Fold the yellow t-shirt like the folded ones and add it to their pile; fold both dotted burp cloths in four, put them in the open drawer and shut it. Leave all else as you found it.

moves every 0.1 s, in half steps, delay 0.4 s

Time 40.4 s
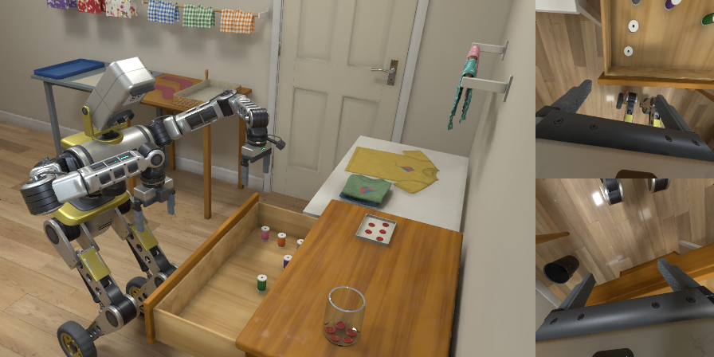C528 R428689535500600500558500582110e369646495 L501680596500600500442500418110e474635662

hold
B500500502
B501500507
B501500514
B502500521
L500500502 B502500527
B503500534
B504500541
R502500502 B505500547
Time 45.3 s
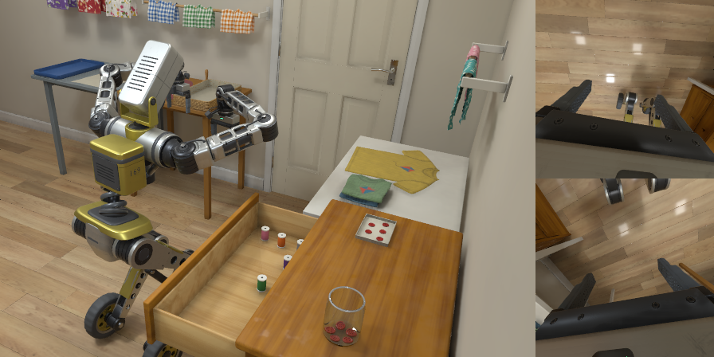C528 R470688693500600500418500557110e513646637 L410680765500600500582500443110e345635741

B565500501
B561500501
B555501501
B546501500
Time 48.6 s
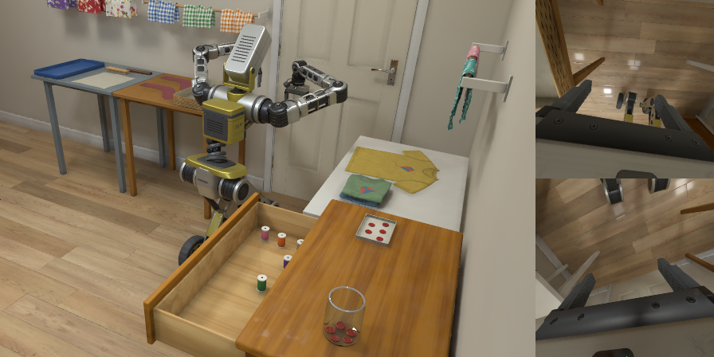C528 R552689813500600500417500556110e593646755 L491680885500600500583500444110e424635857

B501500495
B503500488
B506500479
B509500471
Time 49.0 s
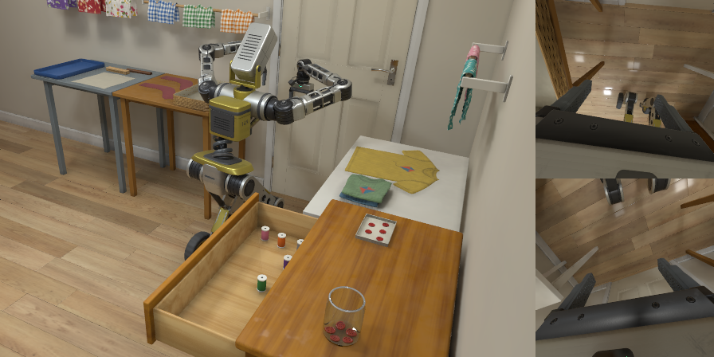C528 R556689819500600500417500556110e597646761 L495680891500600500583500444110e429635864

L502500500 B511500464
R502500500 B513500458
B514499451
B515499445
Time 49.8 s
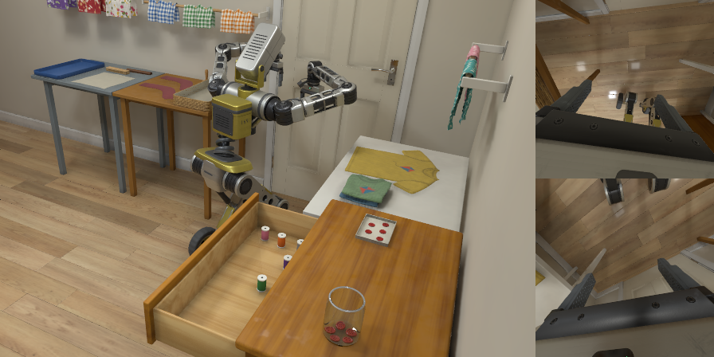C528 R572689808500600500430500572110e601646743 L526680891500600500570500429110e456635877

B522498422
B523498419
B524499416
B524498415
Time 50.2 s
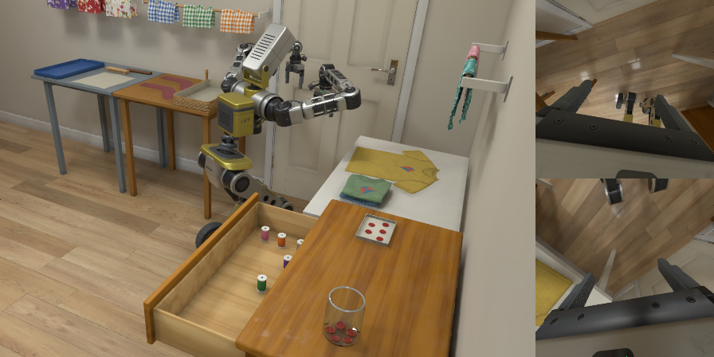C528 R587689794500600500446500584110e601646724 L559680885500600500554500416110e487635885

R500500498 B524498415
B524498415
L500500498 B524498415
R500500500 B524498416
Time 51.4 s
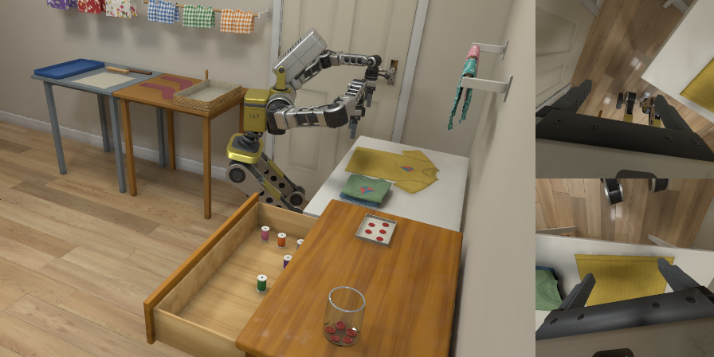C528 R609689726500600500518500598110e574646667 L650680811500600500482500402110e595635863

B512499457
B510500465
B508500472
L498500502 B506500479
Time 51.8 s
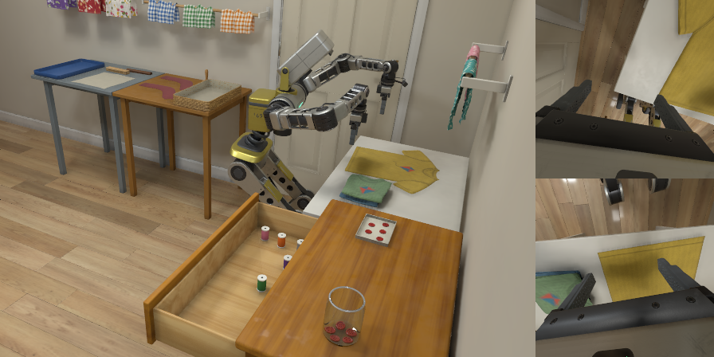C528 R607689711500600500534500594110e562646657 L661680788500600500466500406110e616635847

B504500486
R502500502 L500498502
hold
hold
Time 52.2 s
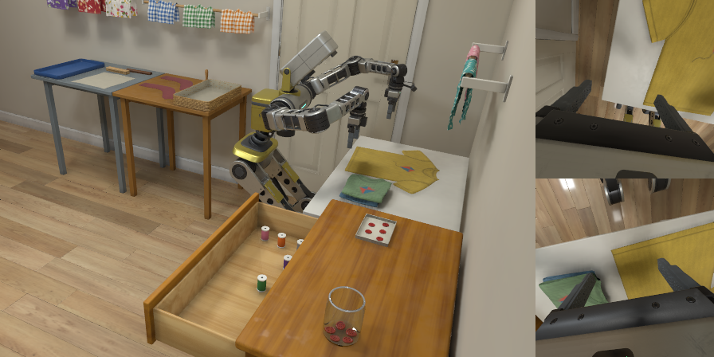C528 R605689704500600500540500591110e555646653 L665680777500600500460500408110e626635837

hold
hold
R502500498500508500500 L495500497
R503500495500516498500 L490500494500502500500
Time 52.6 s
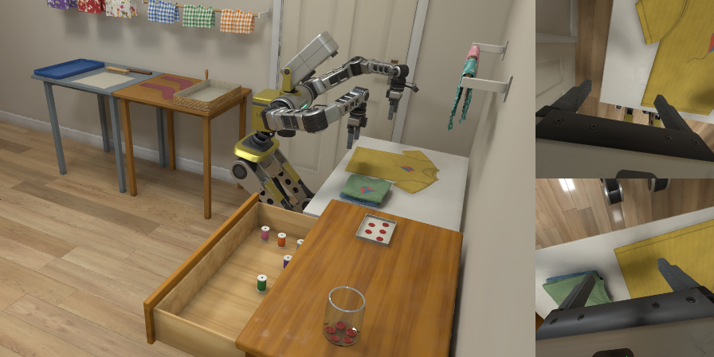C528 R605689703500600500541500591110e555646653 L665680776500600500459500409110e627635836

R507498492501524496500 L483502489500504500500
R506498490501530496496 L479502488500504500496
R508500490501534496500 L479502488500506500500
R508500490501534496497 L479502488500506500495
R508500488501534496500 L479502486500504500500
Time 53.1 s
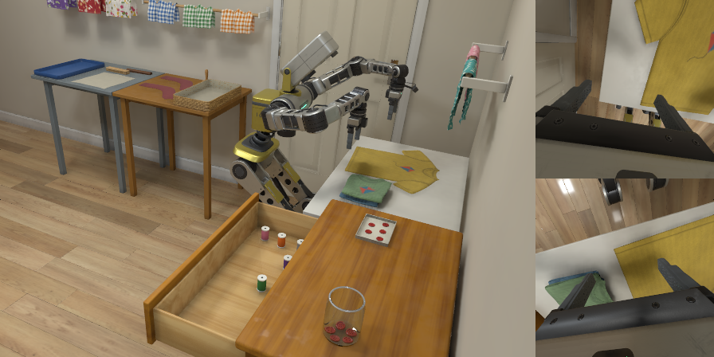C528 R606689703501600500548500588110e554646652 L664680775500600500458500409110e627635836

R508498488501534496500 L479500486500504500500
R508498490501534496500 L479502486500506500500
R508500490501534496497 L477502487500506500500
R508500490501534496500 L477502487500504500497
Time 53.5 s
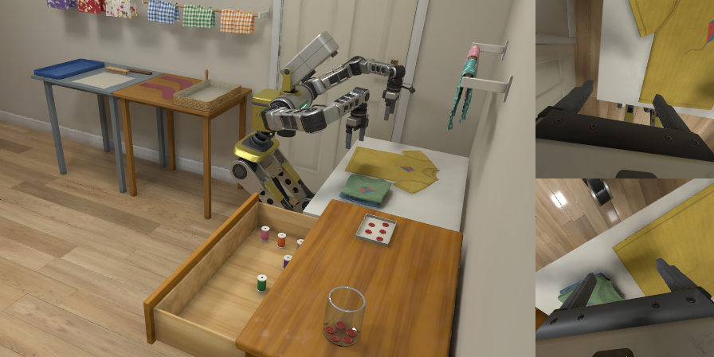C528 R607688700505600500570497571105e553645652 L659680772500600500454500411105e627635836

R506498489501534496500e491492498 L477502487500504500496
R506498489501534496500e492490500 L479502486500506500500
R508498490501534496500 L479502486
R508500490501534496500 L479502486500504502500
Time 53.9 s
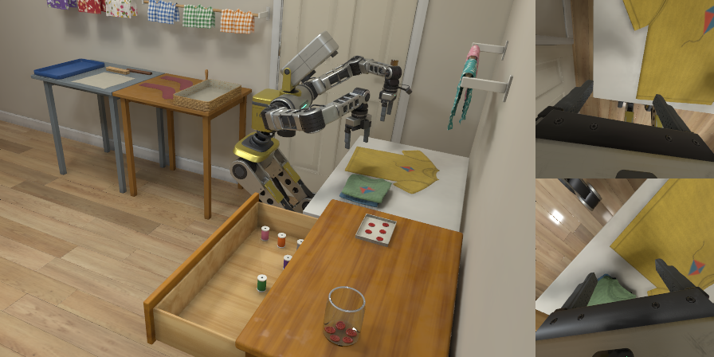C528 R609688698507600500584494554102e552645651 L654681770500600500451500413102e626634836

R508498488499534496496 L479500486498506500497
R508500488499532496500 L477500487500506500500
R508500490501532494500 L477502489500504500500
R508500488501534494500 L479502486500504500500e497490495
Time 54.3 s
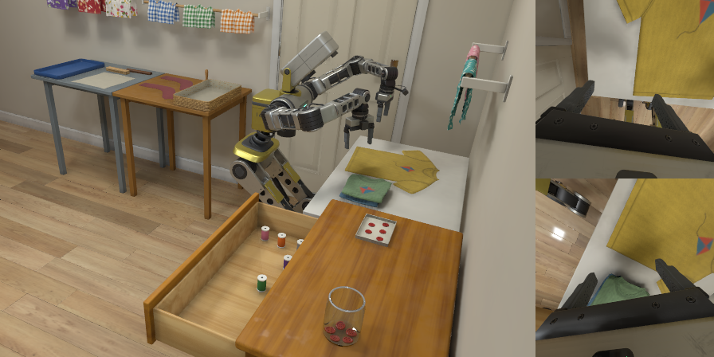C528 R610688696510599498595491531102e550644651 L650681767500600500449500414101e626634835

R506498489501534496500 L479502486500506500500
R508498488501534496500 L477502487500506500500
R508498488501534496496 L477502487500504500496
R508498488501534496500 L479502486500504500500
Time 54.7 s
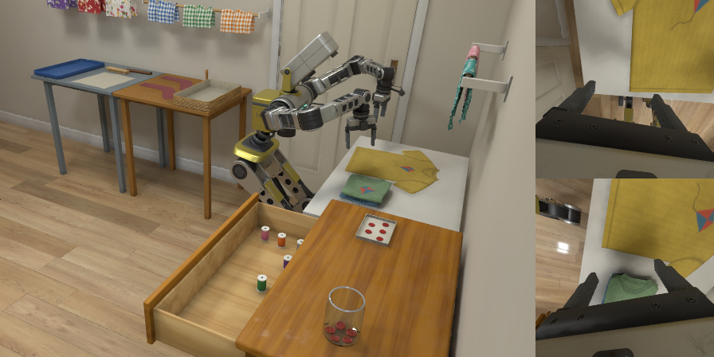C528 R612688693513599496599487507098e549643651 L645682764500600500445500416098e626633834

R508500488501534496500 L479502486500506500500
R508500490501532496500 L477502487
R506498490501532496497e499488504 L477500487500504500500
R506498489501534496500 L477500487500506500500
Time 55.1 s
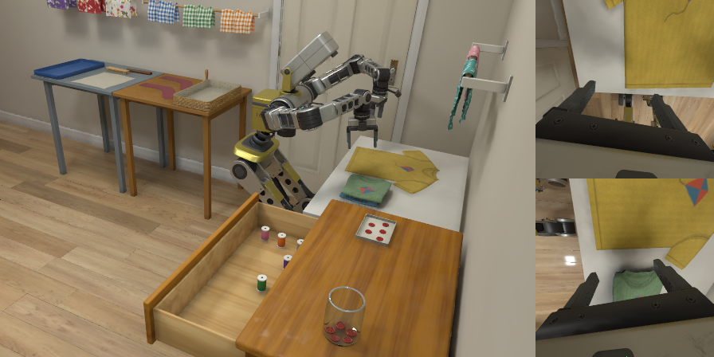C528 R614687691515599493597484481094e549642651 L640682761500600500442500418094e626632832

R508498488501534496500 L479502486498506502496
R508500488501534496500 L479502486498504502500
R506500489501534496497 L477502487500504500500
R506498489501534494500 L477502487500504500500
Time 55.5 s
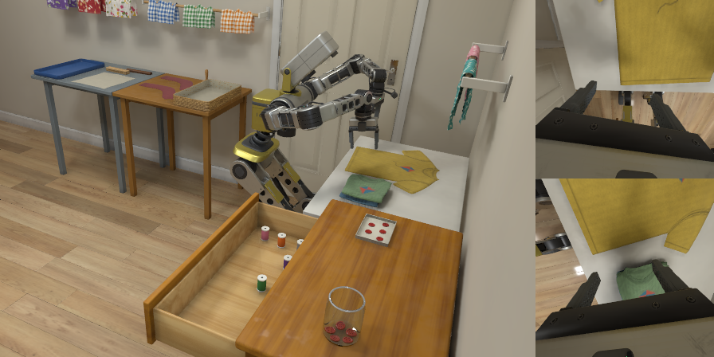C528 R615687689516598490589482458091e549641651 L635682759501600500439501420094e626631830

R508498488502532491500 L479502486500506500496
R510498488504532491500 L479502486
R508500488504532491496 L476502485500504500500
R508500488504532491500 L477502487500504500500e495488487
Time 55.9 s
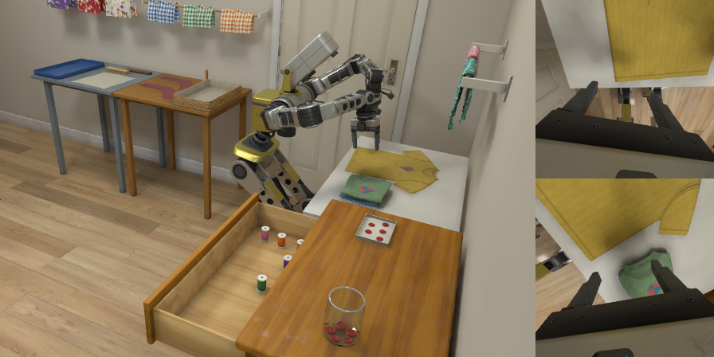C528 R616687686516598487575479437088e549640652 L630683756500600500437500423090e626630828

R508498490504532491500 L477502487500506500496
R508498488504532489500 L477500487
R508498488504532489495 L477502487500504500500
R508498488504532491500 L476502485500504500500
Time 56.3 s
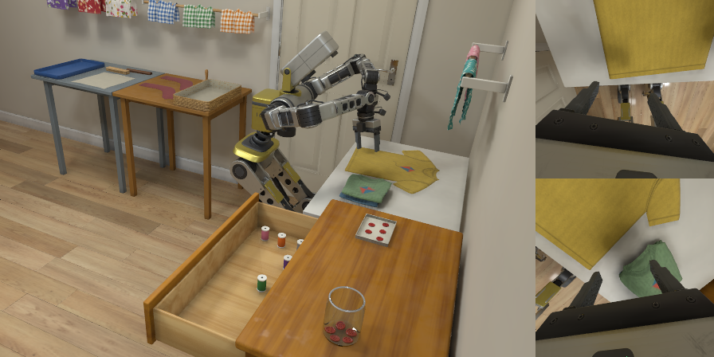C528 R618687684519597485556477421084e548641651 L626683753500600500434500425086e626629825

R508498488504532491500 L476502485500504500495
R508500488504532491500 L479502486500504500500
R508500488504532491496 L477502487500506500500
R508498488504532491500e498492502 L477500487
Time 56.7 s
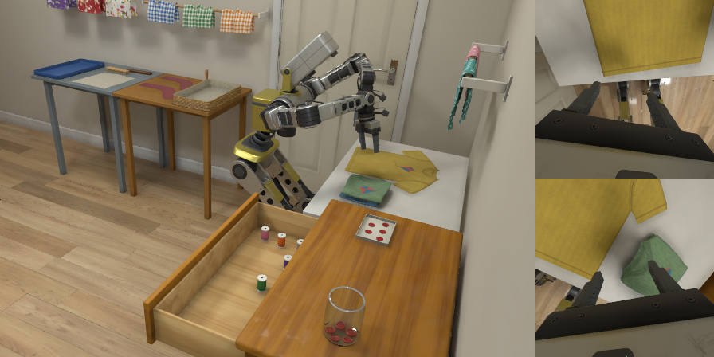C528 R620686681523596483534476409079e548641651 L621683750500600500432500427082e626628821

R508498488504532491500 L476502485500504500496
R508498488504534489500 L476502485500504500500
R508500488504534491496 L477502487500504502500
R508500488504532491500 L477502487500504502500
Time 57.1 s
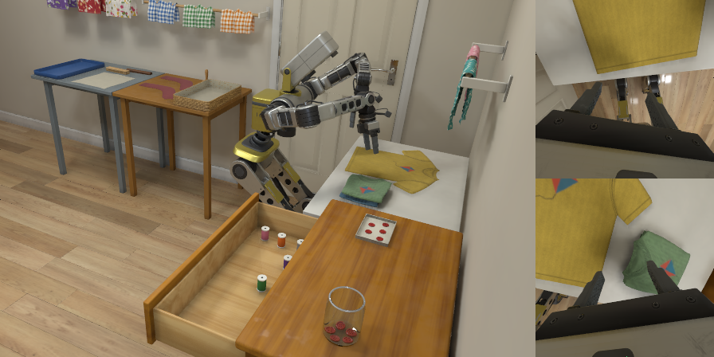C528 R621686679525595481510478403075e547640651 L616684747500600500429500430077e625627818

R508498488504532491500 L477502487498506500496
R508498488504532491500 L476502485
R508498488504532491495 L476502485500504500500
R508500488504532489500 L476502485500504500500e491490479
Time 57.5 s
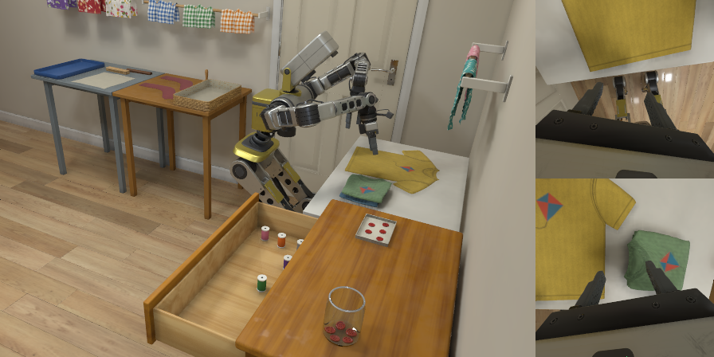C528 R623686676526594477484481403071e547640651 L611684744500600500427500431073e625626814

R507500486504532489500 L477502487500504500495
R506498489504532491500 L477500487500504500500
R508498488502532491496 L476500485500506500500
R508498488502532491500 L476502485
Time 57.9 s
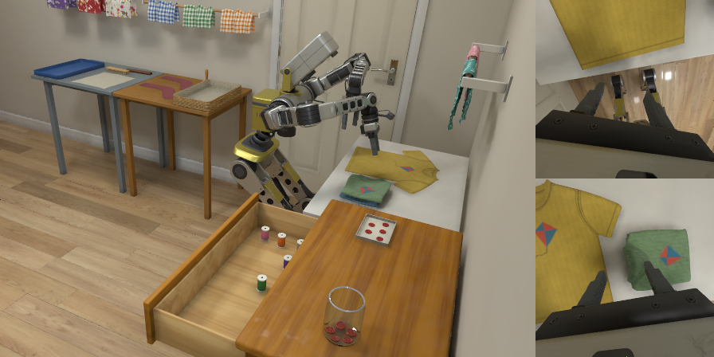C528 R625686673527593474460486409066e548640651 L605684741500600500425500434069e624625810

R506498489504532491500 L477502487500504500497
R506500489504528491500e501494504 L479502488500504500500
R504500491503524493500 L481502490500504500500
R505498493503518495500 L486500493
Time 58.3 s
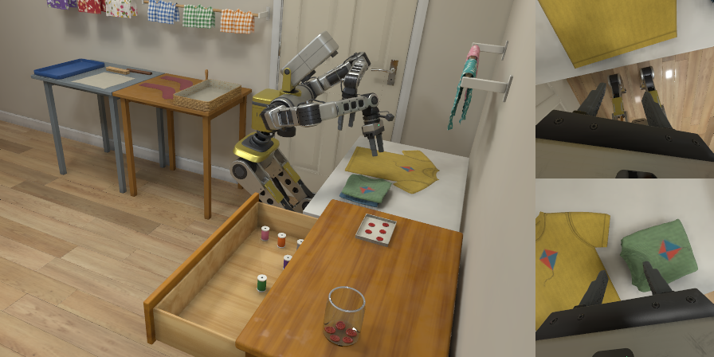C528 R626685671527591470439491421062e549640652 L600685738500600500422500437064e623624806

R503498495501512496497 L490500494
R502500498502506498500
hold
R500500500500500500500
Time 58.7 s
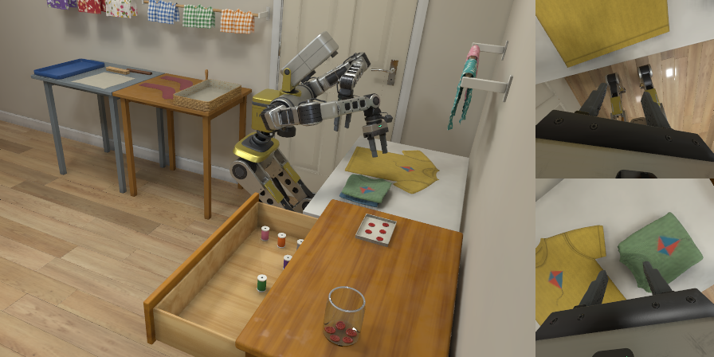C528 R627685669525591467424497435062e550639653 L596685735500600500421500439061e622623802

hold
hold
hold
B500500498
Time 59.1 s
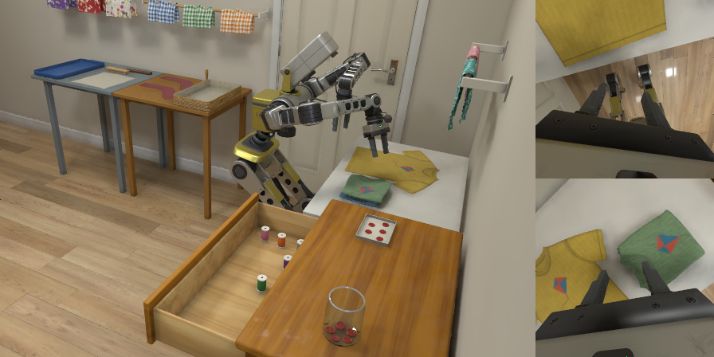C528 R628685668525591466422499438059e550639653 L595685735500600500421500439061e622623802

B500500493
B501500486
B501500478
R500500498 L500500498500502500500 B501500471
B502500463
B502500456
B503500450
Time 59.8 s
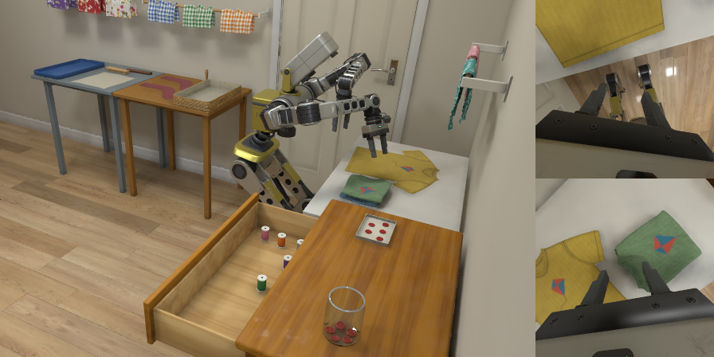C528 R625685665525591466420499440059e546639652 L595685733500600500419500441061e623623798

R498500500 B503500444
B503500438
R498500498500502500500 B503500433
B504500428
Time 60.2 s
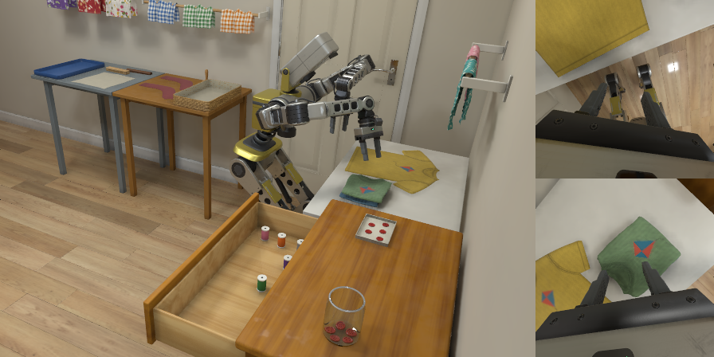C528 R613685654520591463414499450059e531639650 L591685725500600500413500451061e627623785

B504499424
B504499421
B504500418
R500500500 B504500416
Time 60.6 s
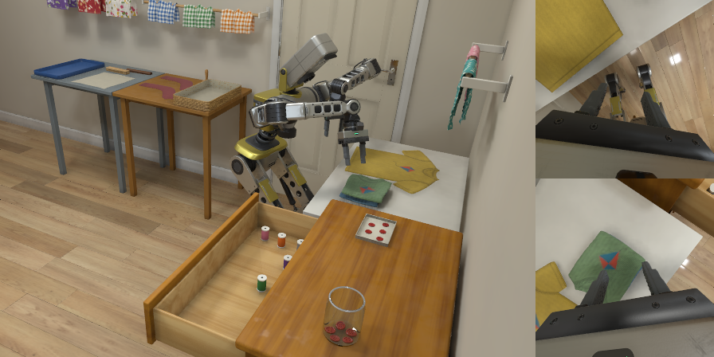C528 R587685638512591460405499470059e509639651 L581685712500600500404500471061e629623765

L500500500 B504500415
B504499414
B504500414
B504500415
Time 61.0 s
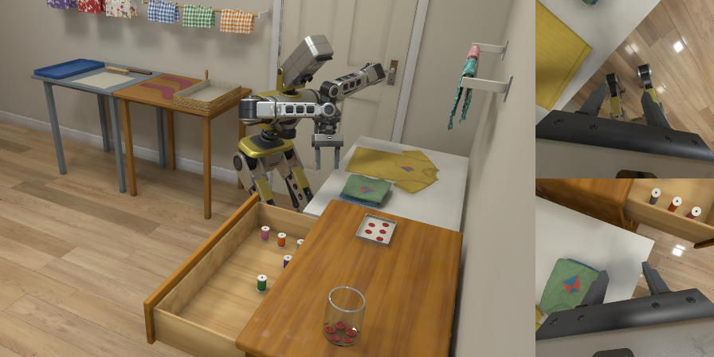C528 R560685628503591458400499490059e483639658 L569685701500600500400500492061e627623740

B504500417
B504499419
B504499421
B504500424
